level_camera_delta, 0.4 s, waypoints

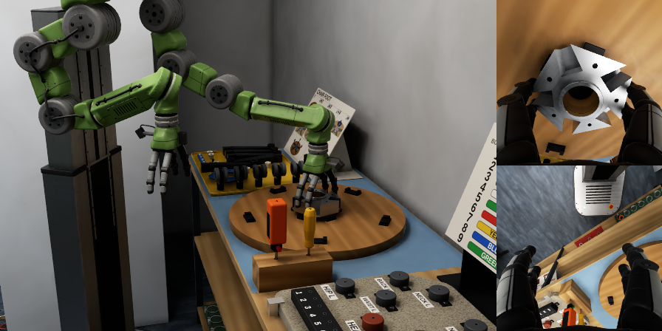R -213 552 1536, 0 100 0, 32 0 95, 126, tips 18 -74 147, 18 74 147, -18 74 147, -18 -74 147. L 206 706 1783, 0 100 0, -66 0 -75, 126, tips 18 73 146, 18 -70 147, -18 -72 146, -18 73 146. Base. Camera 782, 0 32 95, 100 1 0

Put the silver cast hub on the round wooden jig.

R499500500500500500500 L501505501500500501487t500468505i500553502m500550505r500446504 B500500500
